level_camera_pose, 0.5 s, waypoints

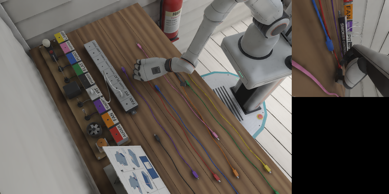R -35 1111 742, -44 66 61, -86 -10 -50, 1, tips 24 49 154, 26 80 156, 9 62 98, -14 57 88, -30 57 79. Base. Camera 1119, 0 89 46, 100 0 0
R491778435456566561414490450001t500500500i500500500m500500500r500500500l500500500 B500500500

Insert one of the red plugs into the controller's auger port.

R491772435456566562414490450000t500501500i500498499m500500497r500502496l499501498
